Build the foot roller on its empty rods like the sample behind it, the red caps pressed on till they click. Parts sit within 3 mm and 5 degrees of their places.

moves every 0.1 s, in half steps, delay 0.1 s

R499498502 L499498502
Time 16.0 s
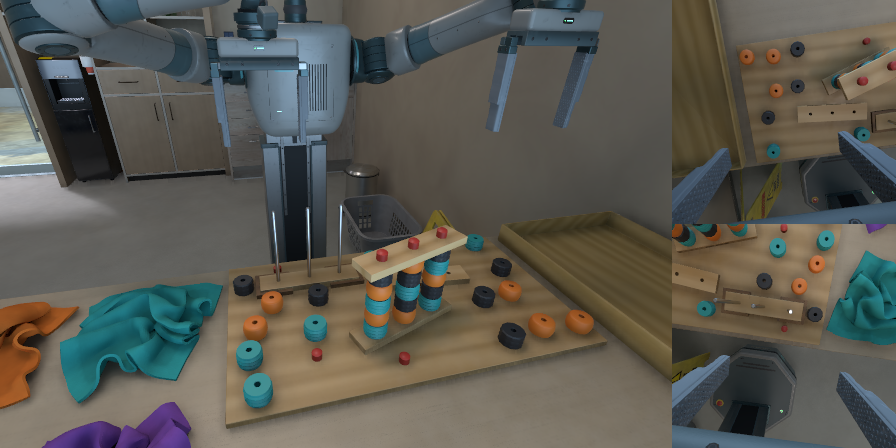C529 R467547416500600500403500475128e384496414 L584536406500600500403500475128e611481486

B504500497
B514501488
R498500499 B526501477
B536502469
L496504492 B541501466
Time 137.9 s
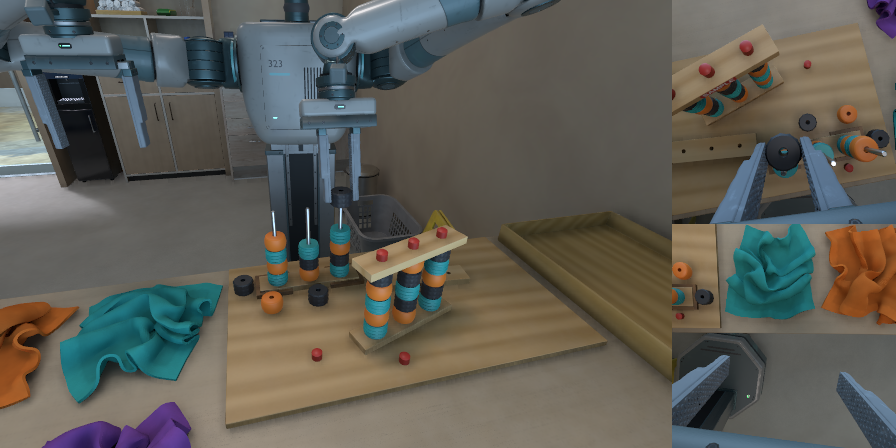C529 R396547406500600500401500489128e325506443 L501568399507596473402501479039e580478425

L416514525
L450512519
hold
hold
hold
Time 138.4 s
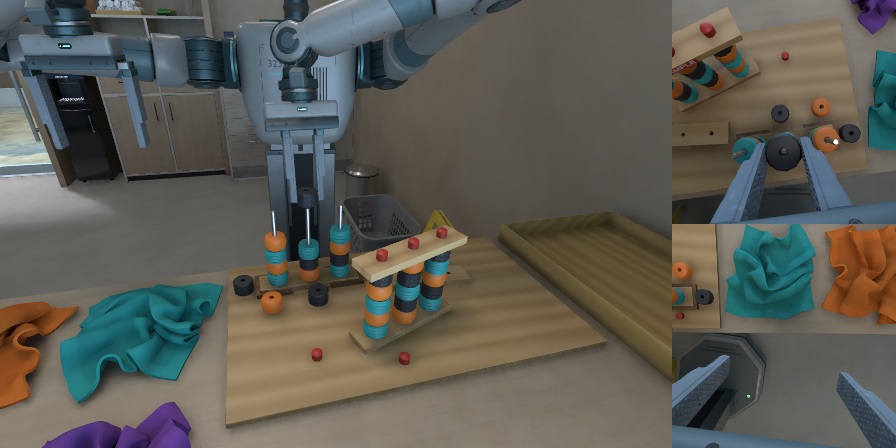C529 R396547406500600500401500489128e325506443 L487571402507596473403500475039e563478418

hold
hold
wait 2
L504498501
hold
hold
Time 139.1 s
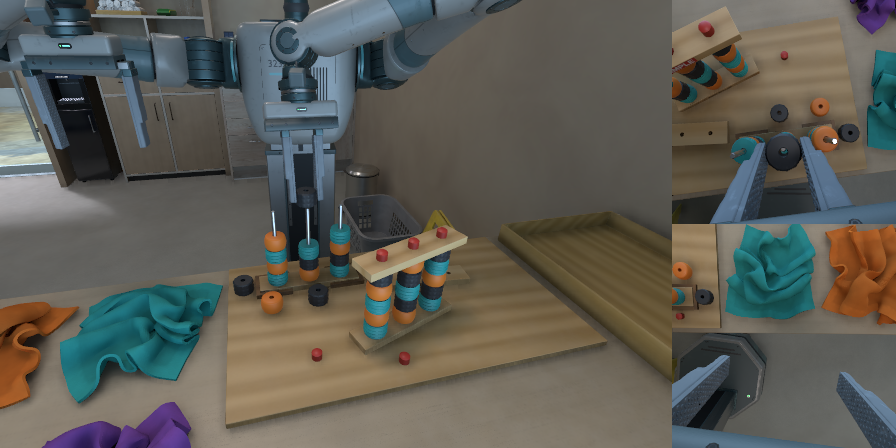C529 R396547406500600500401500489128e325506443 L487571402507596473403500476039e563478418

hold
L503504503
L503508505
L503512505
L503512505
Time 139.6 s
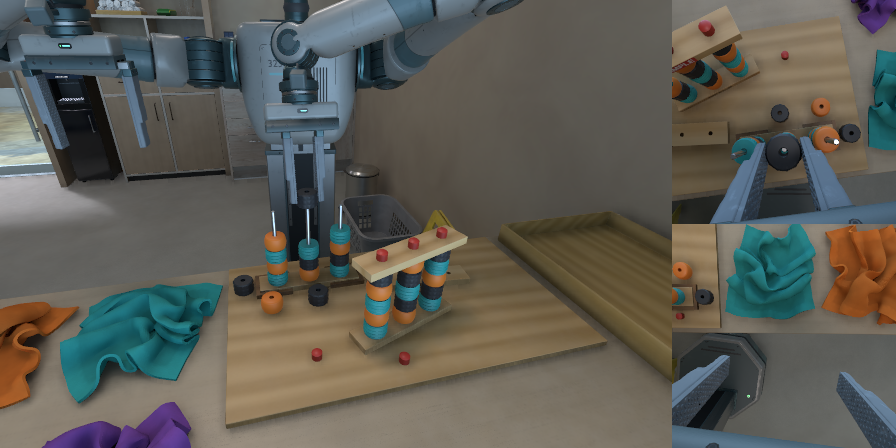C529 R396547406500600500401500489128e325506443 L487572402507596473403500475039e563478418

L503514503
L503516503
hold
hold
L501502502
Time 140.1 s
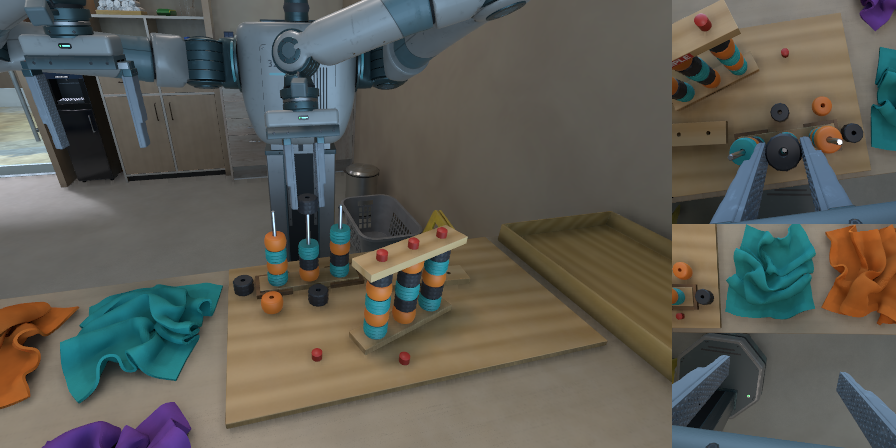C529 R396547406500600500401500489128e325506443 L487574402507596473403500476039e563480417

hold
hold
hold
L501522502
L501550502
L501578502e485550478
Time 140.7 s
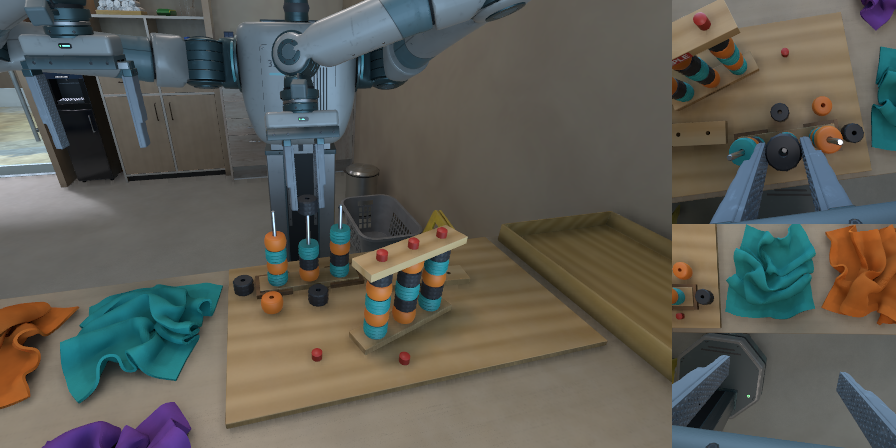C529 R396547406500600500401500489128e325506443 L487576402507596473403500475039e562482416

L501590502
L501582502
L501562504
L501536504
hold
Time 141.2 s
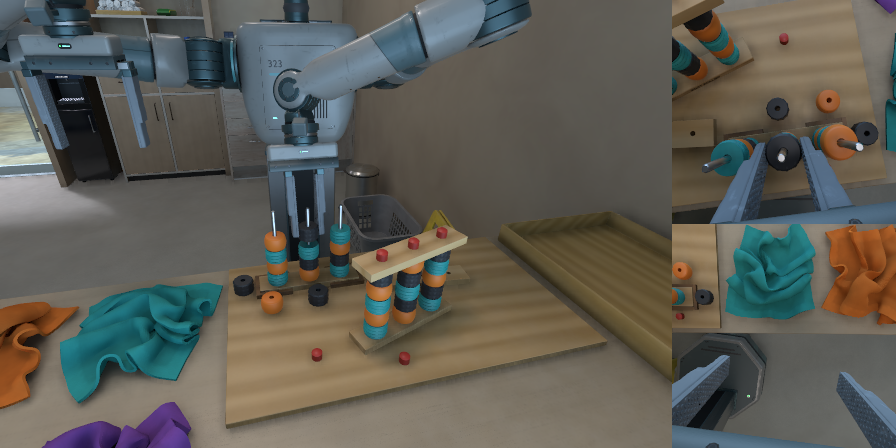C529 R396547406500600500401500489128e325506443 L487591402507596473403500475039e560492412

hold
hold
hold
L503498503500500500517
hold
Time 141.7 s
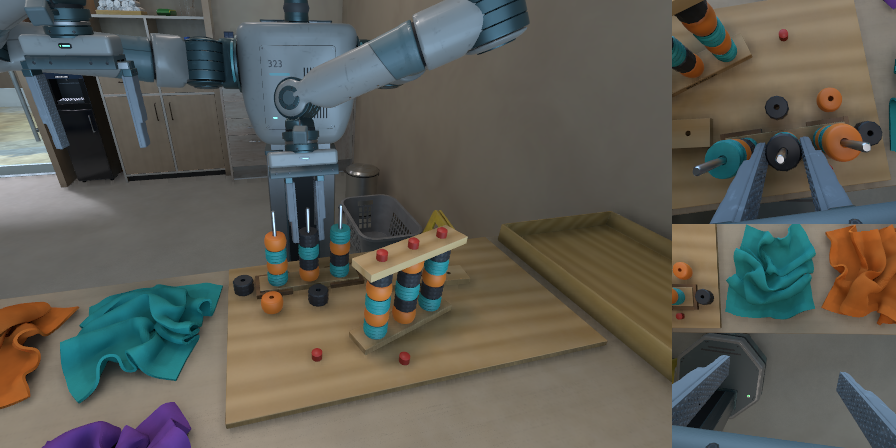C529 R396547406500600500401500489128e325506443 L487593402507596473403500475044e559492412

hold
hold
L502500499
L506502483502502500500
L510508465506504501500
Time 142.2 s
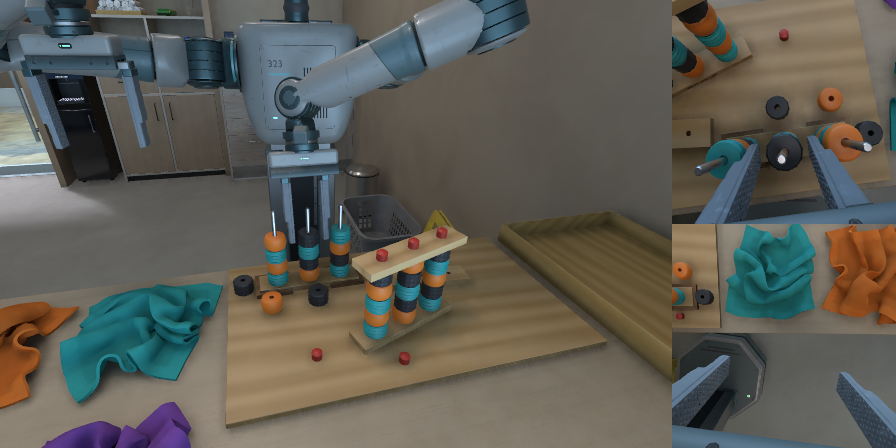C529 R396547406500600500401500489128e325506443 L488593402507596473403500476056e560492412

L517520444516508504500
L524534432525512506500
L527548437533516508500
L526560449535516508500
L522560466532514505500
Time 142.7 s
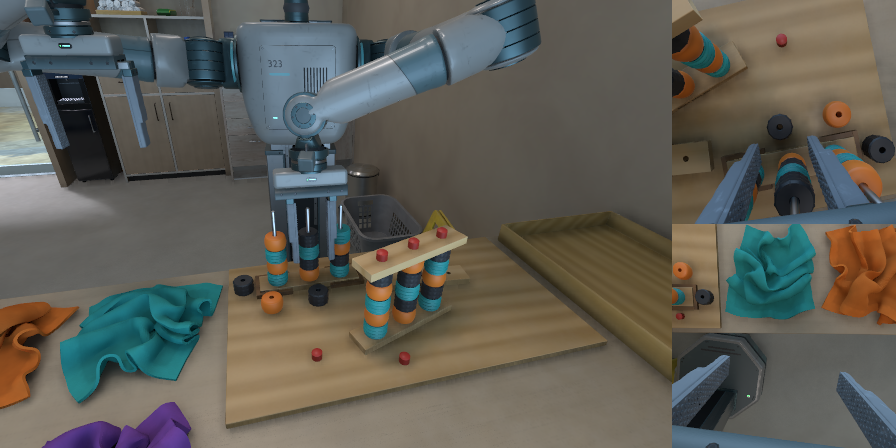C529 R397547406500600500401500489128e325506443 L491599391503599487402501482056e566498412

L517556479522510503500
L511538490514508503500
L507520497506504501500
hold
hold
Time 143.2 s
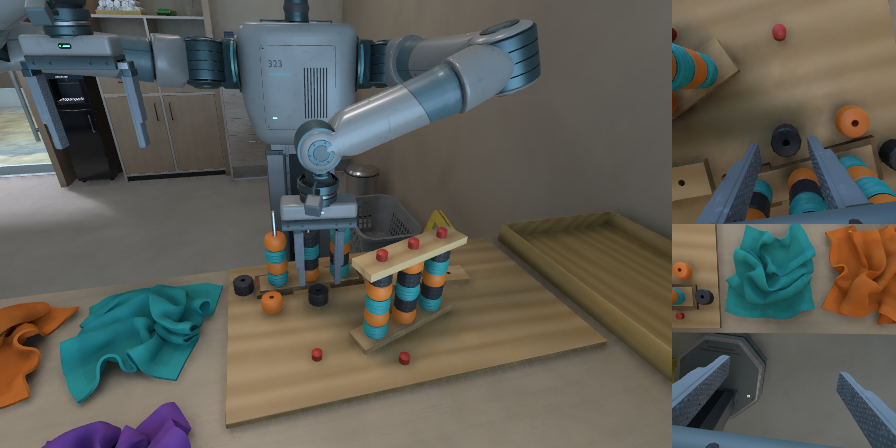C529 R396547406500600500401500489128e325506443 L493607388500600500401500488056e569508412

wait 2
L498516501
L496534501e485522492
L496552501e485530492
L498556501
L500548500
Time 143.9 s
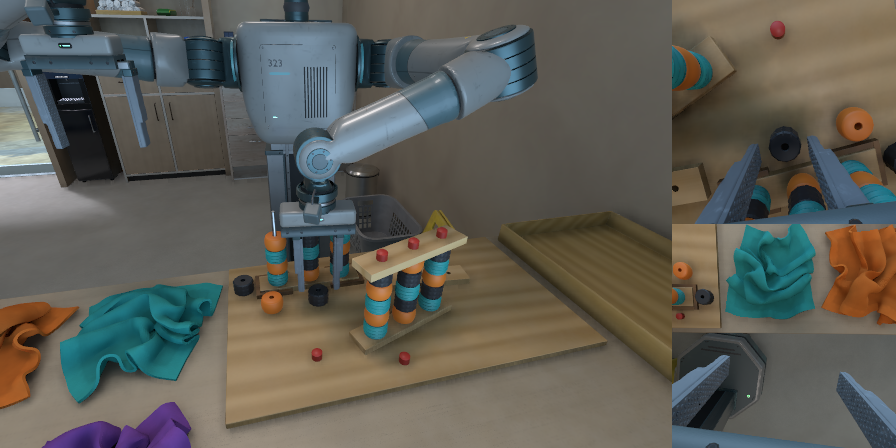C529 R396547406500600500401500489128e325506443 L493613387501600500401501488056e567512411

L502530500
L501516502
hold
hold
L501498502500500500460
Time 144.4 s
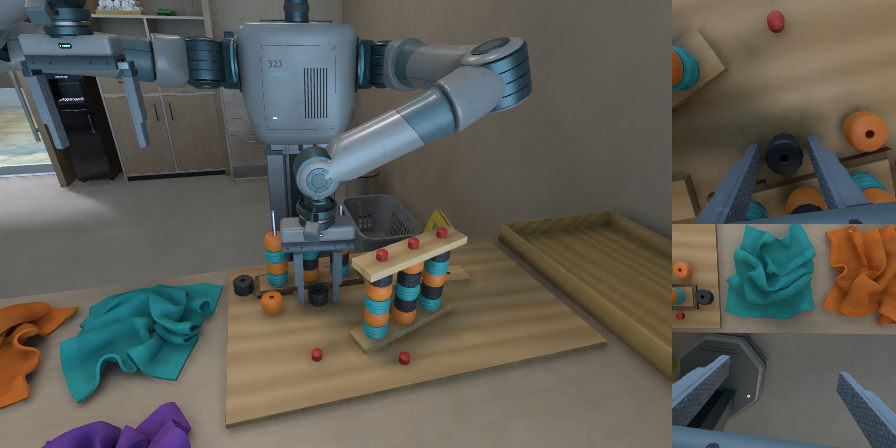C529 R397547406500600500401500489128e325506443 L493618387501600500401501488056e566515410

L501498502500500500460
L501498502500500500460
L501498502500500500490
L501494502500500500490
L502478500500500502490
L500454500
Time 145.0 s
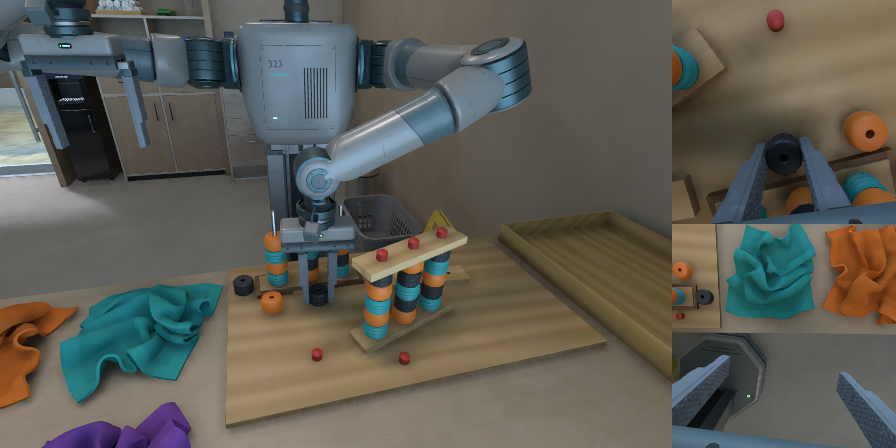C529 R396547406500600500401500489128e325506443 L493618387501600500401501488038e567515410

L497422497498498500500
L489394495500494500500
L479376493500492500500
L469366493500490500500e480424506
L461364499500490500500e470420505
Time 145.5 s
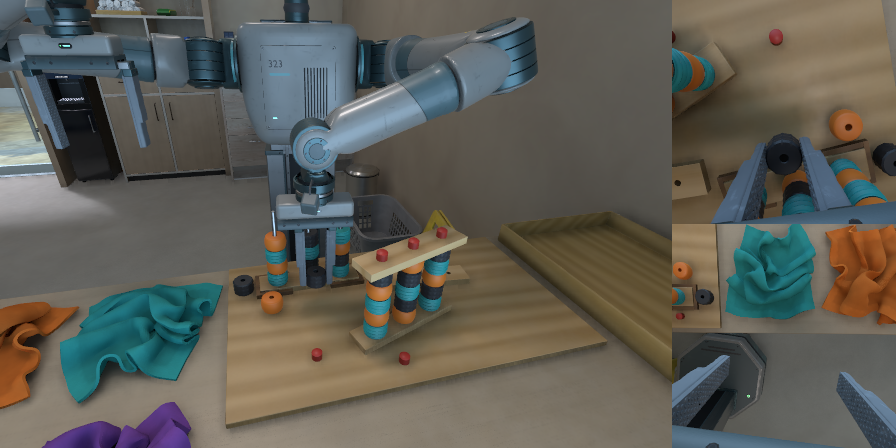C529 R396547406500600500401500489128e325506443 L491601386500600500401500485038e567503412

L455364508500490500500e465416508
L450368521500490500500
L445378534500490500500
L441404548500490500500
L439436558
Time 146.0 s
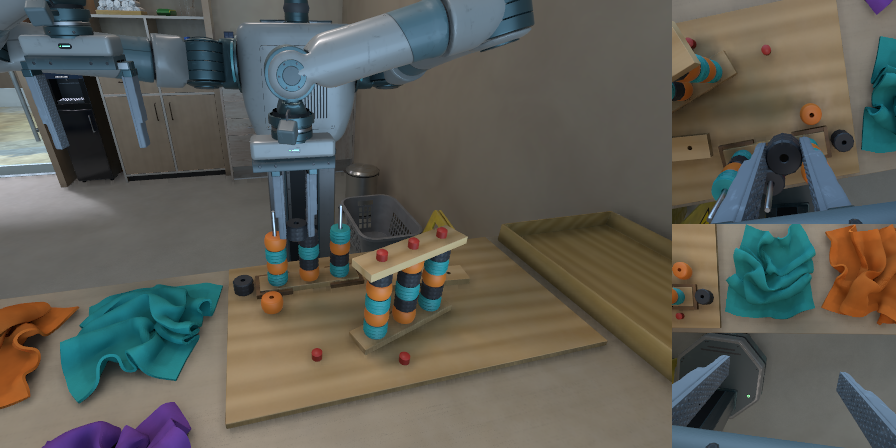C529 R396547406500600500401500489128e325506443 L482578388500600499402500479038e561490413

L445470557502494500500
L455494551
L471504536
hold
hold
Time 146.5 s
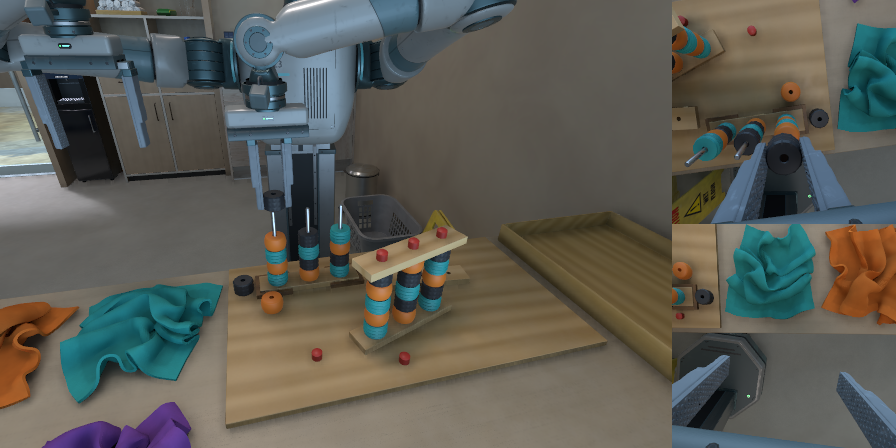C529 R396547406500600500401500489128e325506443 L472571398501600500403501475038e553485413

hold
hold
hold
L501504502
L501508504
L501512504
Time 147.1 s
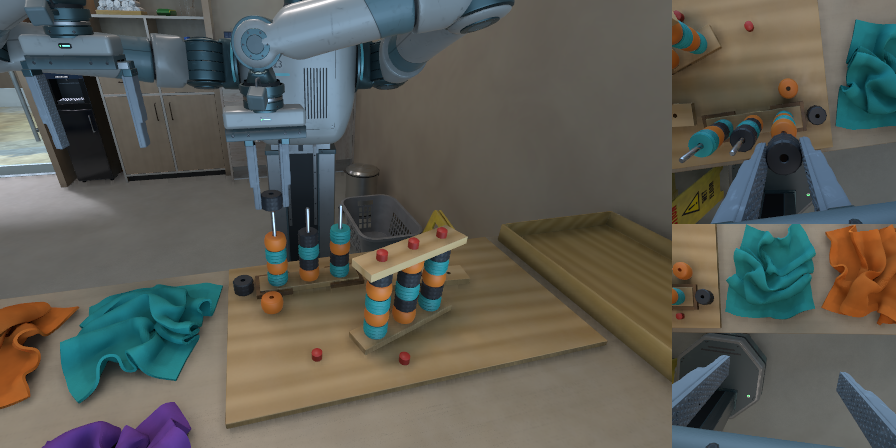C529 R396547406500600500401500489128e325506443 L471572398500600500403500475038e553485413

L503512505
L503514503
L501514502
L501512502
hold
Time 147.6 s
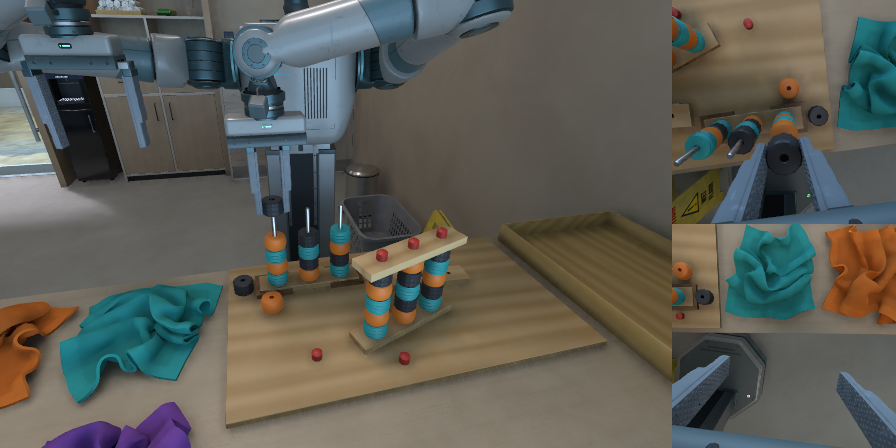C529 R396547406500600500401500489128e325506443 L471575398500600500403500475038e553487412

hold
hold
hold
L501526502e497512495
L501552502e492526490
L501564502
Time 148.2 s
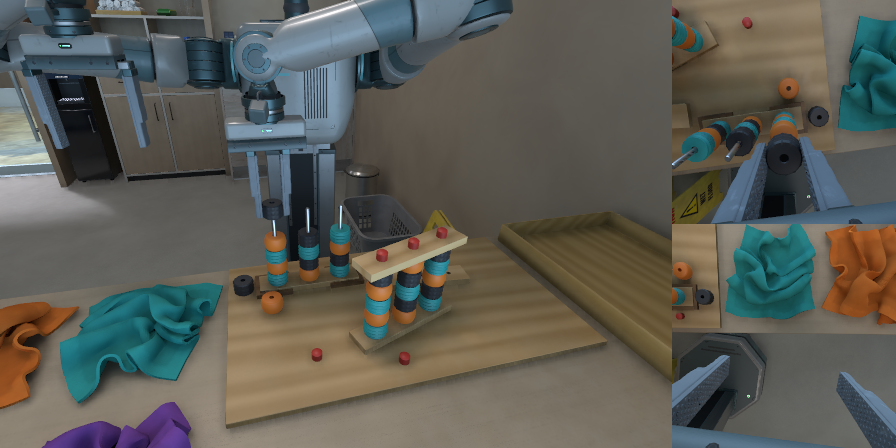C529 R396547406500600500401500489128e325506443 L471577398500600500403500475038e553487412

L501558502
L501538502498500501500
hold
hold
hold
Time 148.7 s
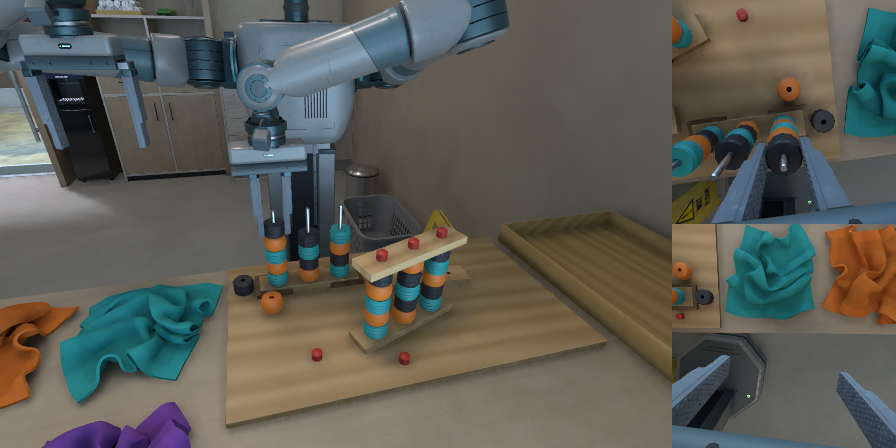C529 R396547406500600500401500489128e325506443 L471586398500600499403500475038e551492410

hold
L501500502500500500518
hold
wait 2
L502498499
L505506487
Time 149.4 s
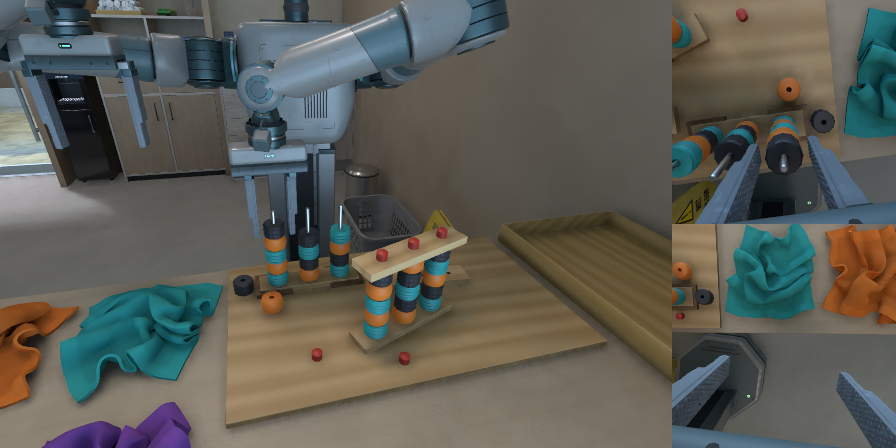C529 R396547406500600500401500489128e325506443 L471587398500600499403500475056e552493410

L509516469
L514538448
L514558431
L506580432
L494590439
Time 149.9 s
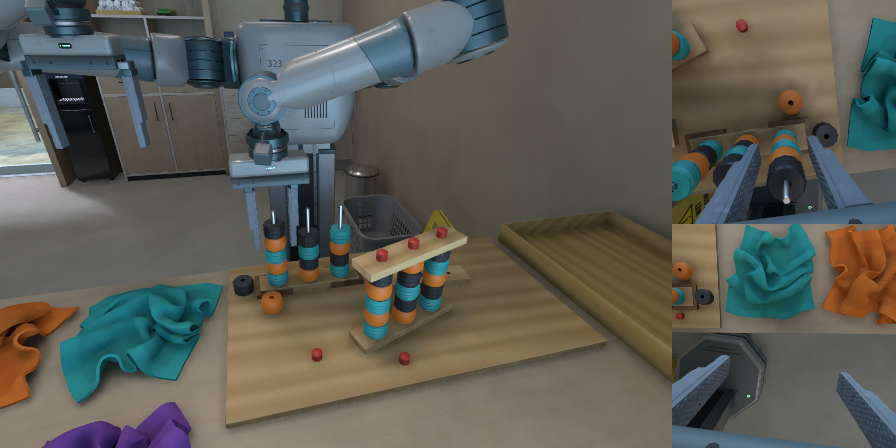C529 R396547406500600500401500489128e325506443 L473593390500600500403500475056e551500409

L488584454
L489566469
L492540482
hold
hold
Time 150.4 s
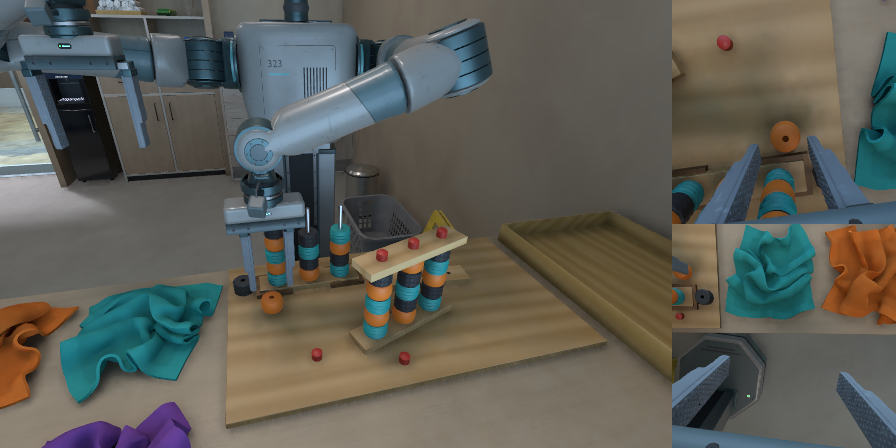C529 R396547406500600500401500489128e325506443 L471606382500600500403500475056e547509407

hold
L501500502
hold
L501502502
L501516502e494510499
L501534502e490518498
